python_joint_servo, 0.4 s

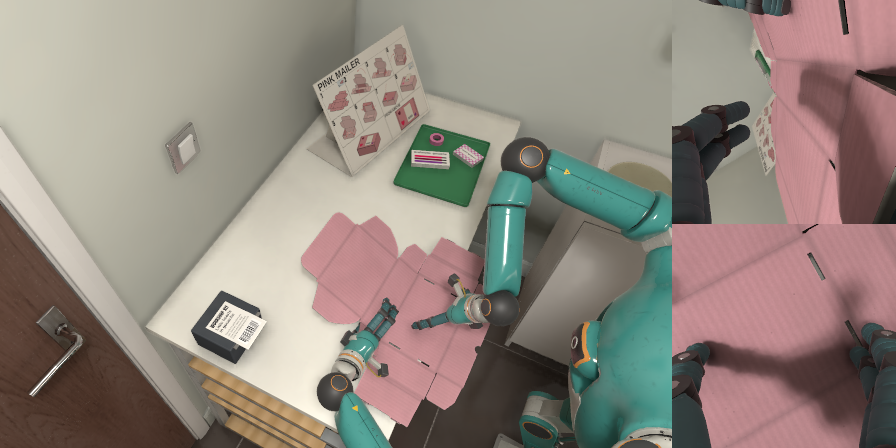R joints 123 31 -110 119 -113 81 59, 438 -55 822, 47 -25 -85, -49 -87 -1, 126, tips 0 -75 145, 12 74 147, -12 68 148. L joints 63 47 -39 76 -48 58 67, 563 48 869, 2 -97 -26, 50 24 -83, 64, tips 0 43 146, 12 -37 146, -12 -38 147. Torso joints 420. Base. Camera 405 569 1880, 28 -55 -78, -89 -46 0
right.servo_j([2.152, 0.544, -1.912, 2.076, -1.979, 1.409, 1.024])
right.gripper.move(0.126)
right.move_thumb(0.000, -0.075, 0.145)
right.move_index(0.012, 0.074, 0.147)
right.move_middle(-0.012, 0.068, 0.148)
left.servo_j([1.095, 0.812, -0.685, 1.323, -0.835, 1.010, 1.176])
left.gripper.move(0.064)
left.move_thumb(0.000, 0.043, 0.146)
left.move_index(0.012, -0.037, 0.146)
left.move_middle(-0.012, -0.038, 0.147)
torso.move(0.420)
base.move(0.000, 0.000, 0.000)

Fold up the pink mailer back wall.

right.servo_j([2.134, 0.534, -1.914, 2.016, -1.924, 1.388, 0.941])
right.gripper.move(0.116)
right.move_thumb(0.000, -0.070, 0.147)
right.move_index(0.012, 0.074, 0.146)
right.move_middle(-0.012, 0.074, 0.147)
left.servo_j([1.091, 0.834, -0.688, 1.375, -0.875, 0.991, 1.134])
left.gripper.move(0.047)
left.move_thumb(0.000, 0.034, 0.145)
left.move_index(0.012, -0.038, 0.146)
left.move_middle(-0.012, -0.039, 0.147)
